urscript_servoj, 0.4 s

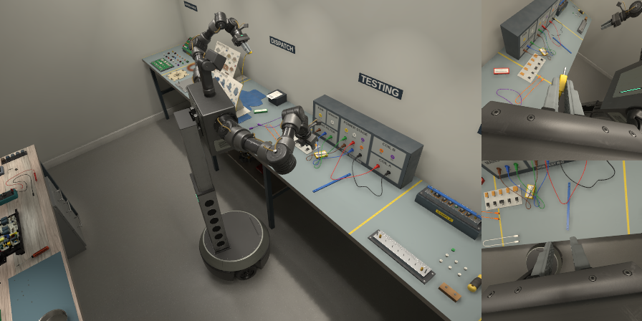R joints 126 76 -101 132 -79 9 130, 435 -396 410, 38 20 -91, 34 -94 -6, 30. L joints 149 73 -105 101 -78 56 88, 422 380 631, 23 -75 -62, -85 -46 24, 11. Torso joints 917. Base. Camera -221 -1529 1499, 18 73 -66, 93 -34 -12
servoj([2.1904, 1.3249, -1.7676, 2.3069, -1.3845, 0.1650, 2.2752]) # right
rq_move(186) # right
servoj([2.5985, 1.2826, -1.8390, 1.7612, -1.3536, 0.9744, 1.5350]) # left
rq_move(230) # left
set_torso([0.917])
set_base([0.000, 0.000, 0.0000])

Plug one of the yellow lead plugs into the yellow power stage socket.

rq_move(255) # left
set_base([0.000, 0.000, 0.0006])
